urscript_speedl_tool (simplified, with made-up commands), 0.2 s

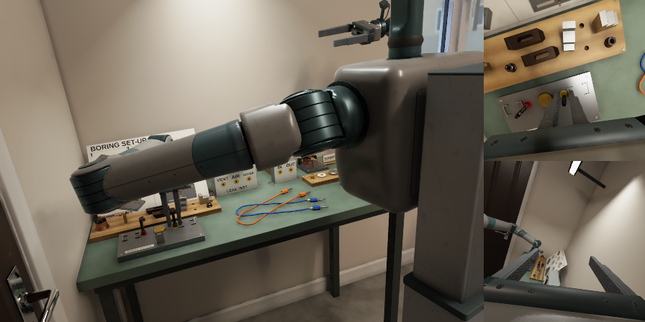R 319 -16 1249, -99 7 -14, -15 -28 95, 128. L -276 505 945, 0 100 0, 98 0 18, 23. Base. Camera 546, -3 32 95, 99 10 0

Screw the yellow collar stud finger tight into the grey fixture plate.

right: speedl(in_tool([0.000, 0.000, 0.000, 0.00, 0.00, 0.00]), a=5)
right: rq_move(0)
left: speedl(in_tool([-0.003, -0.001, 0.001, 0.00, 0.00, 0.00]), a=5)
left: rq_move(255)
set_base([0.000, 0.000, 0.00])
